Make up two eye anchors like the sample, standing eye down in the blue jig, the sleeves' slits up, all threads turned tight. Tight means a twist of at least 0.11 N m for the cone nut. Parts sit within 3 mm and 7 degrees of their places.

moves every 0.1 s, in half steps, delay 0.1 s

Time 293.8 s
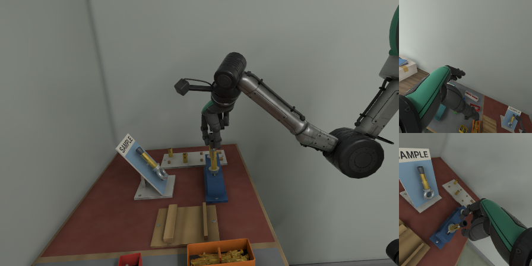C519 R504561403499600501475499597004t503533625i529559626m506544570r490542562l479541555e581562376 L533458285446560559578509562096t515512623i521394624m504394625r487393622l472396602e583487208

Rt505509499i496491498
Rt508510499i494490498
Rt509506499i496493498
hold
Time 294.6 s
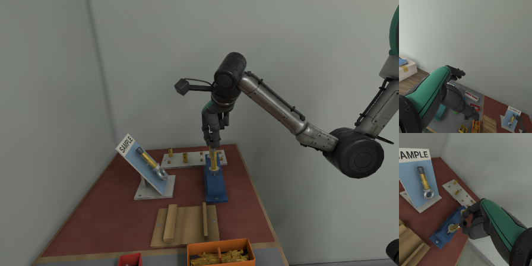C519 R504561403499600501475499597002t508534624i522558626m506544570r490542562l479541555e581562376 L533458285446560559578509562096t515512623i521394624m504394625r487393622l472396602e583487208

Rt510509497i496492497
Rt509510497i496491497
hold
Rt503500500i498501500
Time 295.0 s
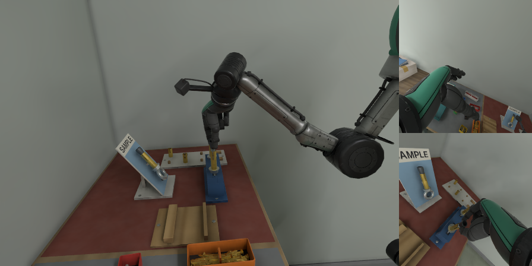C519 R504561403499600501475499597005t515532624i516560626m506544570r490542562l479541555e581562376 L533458285446560559578509562096t515512623i521394624m504394625r487393622l472396602e583487208

Rt502497500i500504500
Rt501496500i500504500
Rt497497499i504503499
Rt491500500i509500500
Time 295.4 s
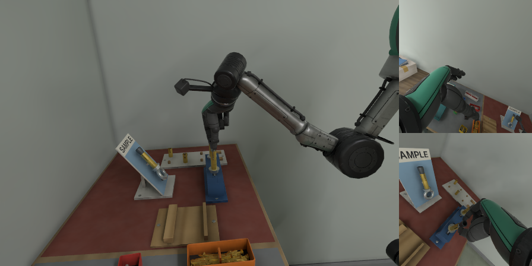C519 R504561403499600501475499597010t516529624i517564626m506544570r490542562l479541555e581562376 L533458285446560559578509562096t515512623i521394624m504394625r487393622l472396602e583487208

Rt487504500i512496500
Rt488507500i510494500
Rt496508499i504493499
Rt503509499i497492498
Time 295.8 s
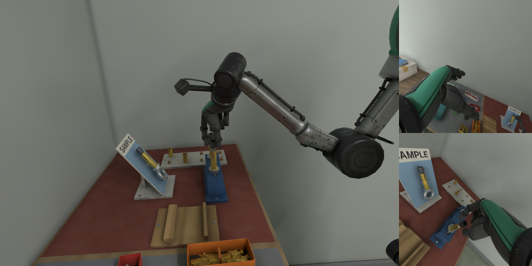C519 R504561403499600501475499597002t502534624i529558625m506544570r490542562l479541555e581562376 L533458285446560559578509562096t515512623i521394624m504394625r487393622l472396602e583487208

Rt508510499i494490498
Rt509506500
Ri496494498
hold
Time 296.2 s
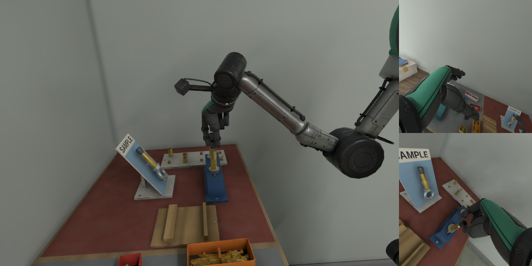C519 R504560403499600501475499597000t506537625i526556626m506544570r490542562l479541555e581562376 L533458285446560559578509562096t515512623i521394624m504394625r487393622l472396602e583487208

Rt509506498i496494497
Rt510506498i496493497
Rt510507497i495493497
Rt510508497i495492497
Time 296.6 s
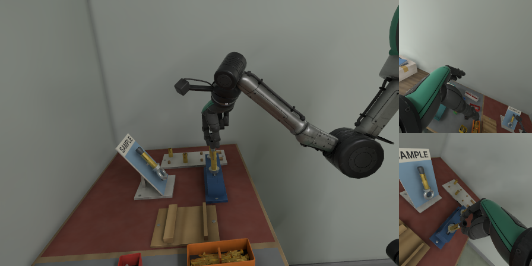C519 R504561403499600501475499597002t509534625i522558626m506544570r490542562l479541555e581562376 L533458285446560559578509562096t515512623i521394624m504394625r487393622l472396602e583487208

Rt509509497i495492497
Rt508510497
R502500499t504501500i498501500
Rt502498500i499503500
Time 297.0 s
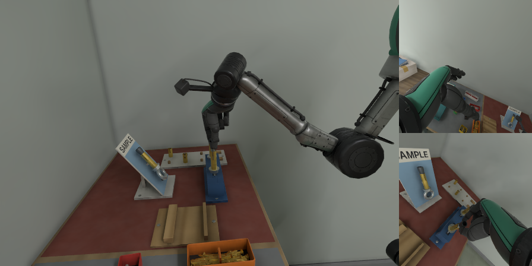C519 R505561403499600501475499597005t515532625i516560626m506544570r490542562l479541555e581562376 L533458285446560559578509562096t515512623i521394624m504394625r487393622l472396602e583487208

Rt502496499i500505499
R500500500t499497499i502503499
Rt493499500i506501500
Rt488503500i511497500
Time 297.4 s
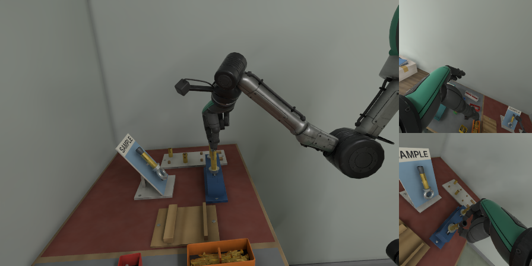C519 R505561403499600501475499597011t514528624i518564625m506544570r490542562l479541555e582562376 L533458285446560559578509562096t515512623i521394624m504394625r487393622l472396602e583487208

R500500500t487506500i511494500
Rt493507500i507494500
Rt500508499i500493499
Rt507510499i496491498
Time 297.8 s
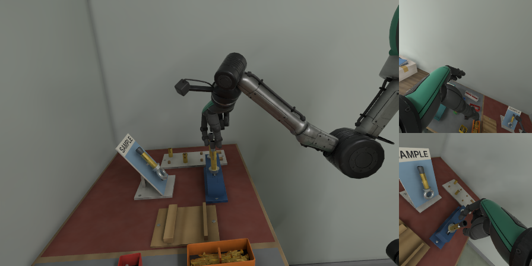C519 R505561403499600501475499597000t503536624i528557625m506544570r490542562l479541555e582562376 L533458285446560559578509562096t515512623i521394624m504394625r487393622l472396602e583487208

Rt508510499i494490498
Rt508505500i496493499
Rt508505499i496494498
Rt509505499i496494497
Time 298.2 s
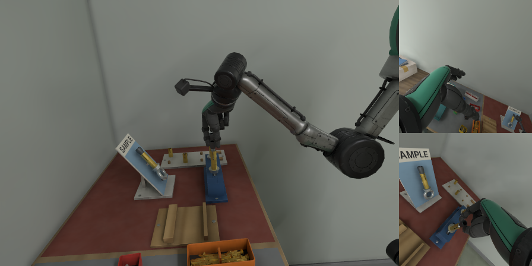C519 R505561403499600501475499597000t506537624i525556626m506544570r490542562l479541555e582562376 L533458285446560559578509562096t515512623i521394624m504394625r487393622l472396602e583487208

Rt509506498i495494496
Rt509507497i495493496
Rt510508497i496492497
Ri496491497
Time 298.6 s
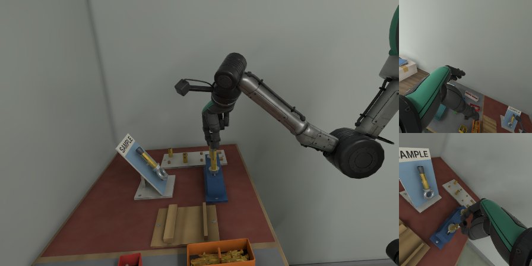C519 R505561403499600501475499597003t510533624i520559626m506544570r490542562l479541555e582562376 L533458285446560559578509562096t515512623i521394624m504394625r487393622l472396602e583487208

Rt509510497i497491497
hold
Rt503499500i499501500
Rt502496500i499504500
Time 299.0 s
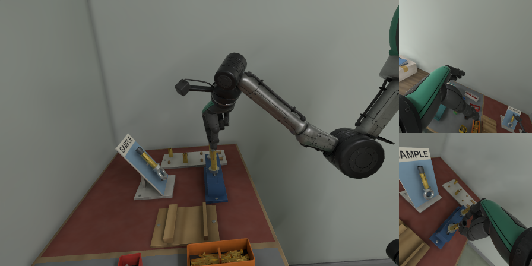C519 R505561403499600501475499597005t516532625i516560626m506544570r490542562l479541555e582562376 L533458285446560559578509562096t515512623i521394624m504394625r487393622l472396602e583487208

Rt500496500i500504500
Rt495498500i504503500
Rt490501500i510499500
Rt487505500i512495500
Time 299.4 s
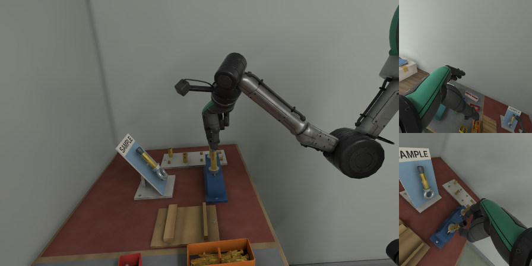C519 R505561403499600501475499597010t511529625i520564626m506544570r490542562l479541555e582562376 L533458285446560559578509562096t515512623i521394624m504394625r487393622l472396602e583487208

Rt490507499i509493499
Rt497508499i503493499
Rt504509499i497492498
Rt508510499i494490498
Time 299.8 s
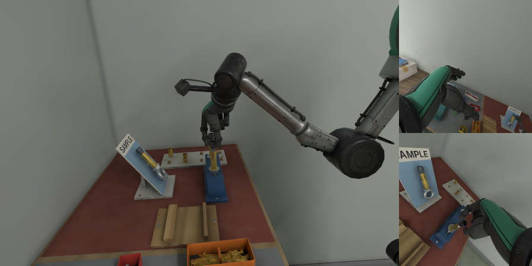C519 R505561403499600501475499597000t504537624i528555625m506544570r490542562l479541555e582562376 L533458285446560559578509562096t515512623i521394624m504394625r487393622l472396602e583487208

Rt509506499i495493498
Ri496494498
Rt509505499
Rt509506498i496494497
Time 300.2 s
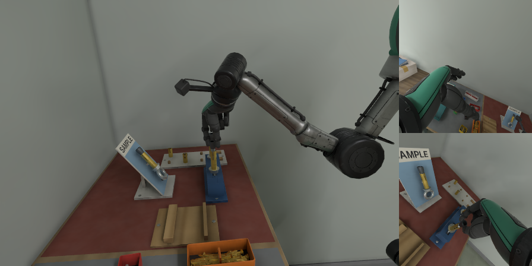C519 R505561403499600501475499597000t506536624i525556626m506544570r490542562l479541555e582562376 L533458285446560559578509562096t515512623i521394624m504394625r487393622l472396602e583487208

Rt509506498i495493497
Rt510507498i495493497
Rt510508498i495492497
Rt509509497
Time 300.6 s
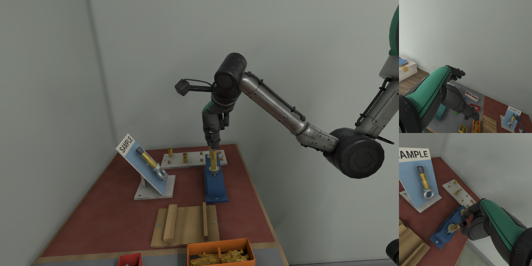C519 R505561403499600501475499597004t511533625i519559626m506544570r490542562l479541555e582562376 L533458285446560559578509562096t515512623i521394624m504394625r487393622l472396602e583487208

Rt508510497i498491497
Rt504500499i498501499
Rt502497500i498504500
R500500500t501496500i499505500
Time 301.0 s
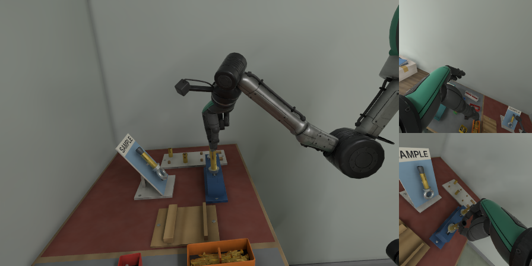C519 R505561403499600501475499597007t516531624i516561625m506544570r490542562l479541555e582562376 L533458285446560559578509562096t515512623i521394624m504394625r487393622l472396602e583487208

Rt498497500i502503500
Rt492500500i508501500
Rt488504500i512497500
Rt488507500i512494500
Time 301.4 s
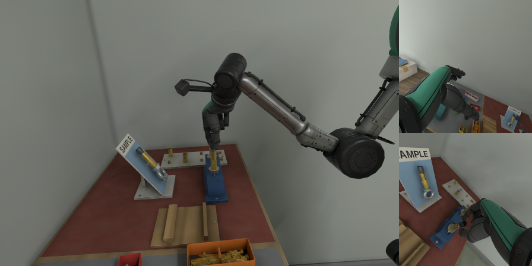C519 R505561403499600501475499597010t509529625i523563626m506544570r490542562l479541555e582562376 L533458285446560559578509562096t515512623i521394624m504394625r487393622l472396602e583487208

Rt494507499i506493499
Rt502508499i499492499
Rt507510499i494490498
Rt508509499i494490498
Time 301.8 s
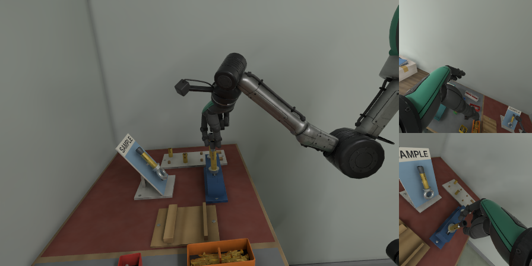C519 R505561403499600501475499597000t505537624i527555625m506544570r490542562l479541555e582562376 L533458285446560559578509562096t515512623i521394624m504394625r487393622l472396602e583487208

Rt508505499i496494498
Rt508505499i496494497
Rt509505499i496494497
Rt509506498i495494497
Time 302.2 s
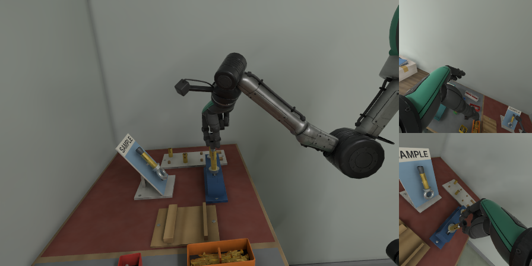C519 R505561403499600501475499597000t507536624i525557626m506544570r490542562l479541555e582562376 L533458285446560559578509562096t515512623i521394624m504394625r487393622l472396602e583487208

Rt510507498i495493497
Rt510508497i495492497
Rt510509497i496491497
Ri497491497
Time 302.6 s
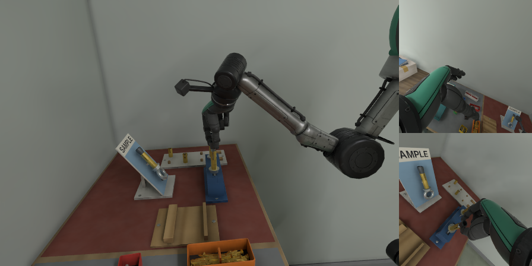C519 R505561403499600501475499597004t512532625i518560626m506544570r490542562l479541555e582562376 L533458285446560559578509562096t515512623i521394624m504394625r487393622l472396602e583487208

hold
Rt503498499i499502499
Rt501496500i499505500
R500500500t499496500i501505500
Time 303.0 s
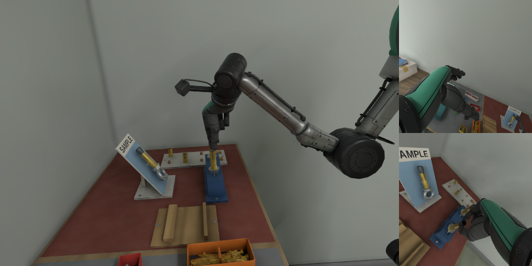C519 R505561403499600501475499597008t517530624i515562625m506544570r490542562l479541555e582562376 L533458285446560559578509562096t515512623i521394624m504394625r487393622l472396602e583487208

Rt494498500i506502500
Rt489502500i511498500
Rt487506500i512495500
Rt491507500i507494500
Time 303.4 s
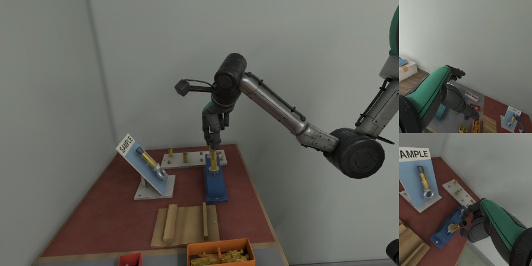C519 R505561403499600501475499597007t506531625i526562626m506544570r490542562l479541555e582562376 L533458285446560559578509562096t515512623i521394624m504394625r487393622l472396602e583487208

Rt498508499i501493499
Rt505509499i496491498
Rt509510498i495490497
Rt509505499i496493498
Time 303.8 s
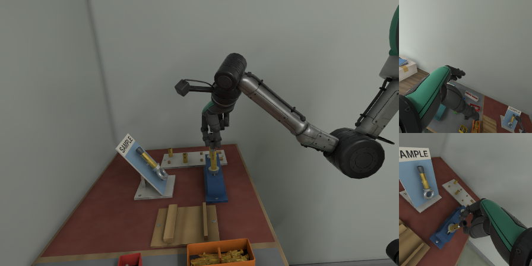C519 R505561403499600501475499597000t505538624i527555625m506544570r490542562l479541555e582562376 L533458285446560559578509562096t515512623i521394624m504394625r487393622l472396602e583487208

Ri496494498
Rt508505499i495493497
Rt509506498i495493497
Ri495493497
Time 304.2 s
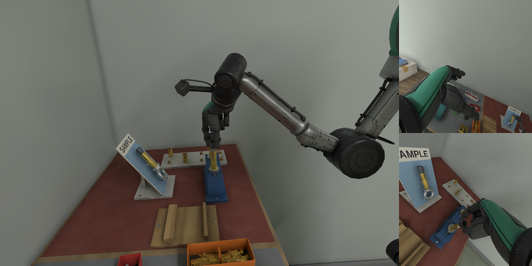C519 R505561403499600501475499597001t507535624i523557626m506544570r490542562l479541555e582562376 L533458285446560559578509562096t515512623i521394624m504394625r487393622l472396602e583487208

Rt510508498i495493497
Rt510509497
Rt510510497i497491497
hold
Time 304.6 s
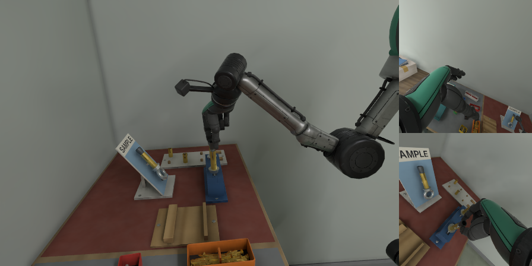C519 R505561403499600501475499597004t514533624i517560626m506544570r490542562l479541555e582562376 L533458285446560559578509562096t515512623i521394624m504394625r487393622l472396602e583487208

Rt503499500i498501500
Rt501496500i499504500
Rt500495500i499505500
Rt496497500i503503500
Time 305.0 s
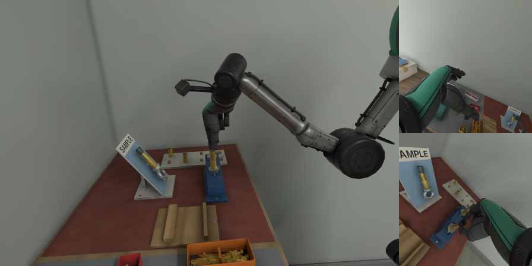C519 R505561403499600501475499597009t517530624i515563626m506544570r490542562l479541555e582562376 L533458285446560559578509562096t515512623i521394624m504394625r487393622l472396602e583487208

R500500500t491500500i509500500
Rt487505500i512496500
Rt489507499i511494499
Rt495508499i504493499
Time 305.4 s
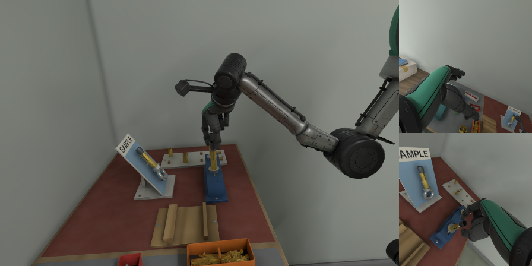C519 R505561403499600501475499597005t504532624i528560626m506544570r490542562l479541555e582562376 L533458285446560559578509562096t515512623i521394624m504394625r487393622l472396602e583487208

Rt503508499i498492498
Rt508509499i494490498
Rt509506500
Ri496493498
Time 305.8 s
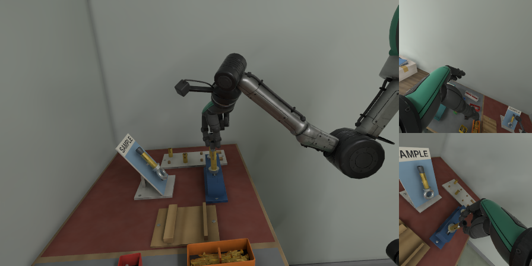C519 R505561403499600501475499597000t505537624i526556626m506544570r490542562l479541555e582562376 L533458285446560559578509562096t515512623i521394624m504394625r487393622l472396602e583487208

Rt508505499i496494497
Rt509506498i496494497
Rt510506498i496494497
Rt510507498i495493497
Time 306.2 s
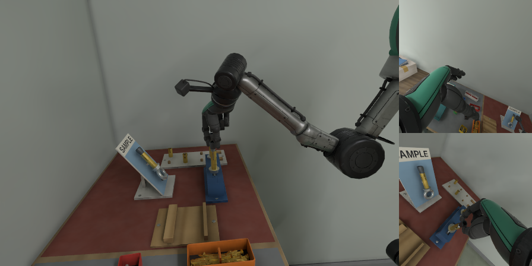C519 R505561403499600501475499597001t507535624i523558626m506544570r490542562l479541555e582562376 L533458285446560559578509562096t515512623i521394624m504394625r487393622l472396602e583487208

Rt510508497i495492497
Rt510509497i496492497
Ri498491497
Rt504500500i498501500
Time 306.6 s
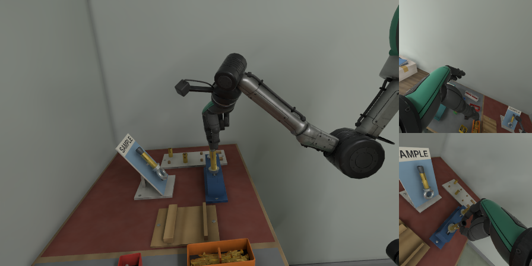C519 R505561403499600501475499597004t515533624i517559626m506544570r490542562l479541555e582562376 L533458285446560559578509562096t515512623i521394624m504394625r487393622l472396602e583487208

Rt502497500i498503500
Rt502496500i499505500
Rt499497500i501504500
Rt493499500i507502500
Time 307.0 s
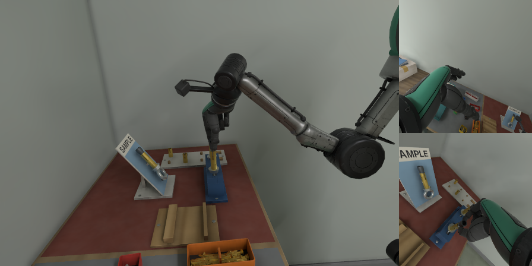C519 R505561403499600501475499597010t517529625i516564626m506544570r490542562l479541555e582562376 L533458285446560559578509562096t515512623i521394624m504394625r487393622l472396602e583487208

Rt488503500i511497500
Rt487506500i512494500
Rt493507499i507493499
R500500500t500508499i500492499
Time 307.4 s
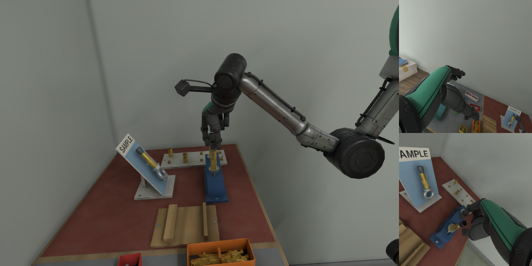C519 R505561403499600501475499597003t503533624i529559626m506544570r490542562l479541555e582562376 L533458285446560559578509562096t515512623i521394624m504394625r487393622l472396602e583487208

Rt506509499i495491498
Rt508509499i494490498
Rt508505500i495494498
Rt508505499
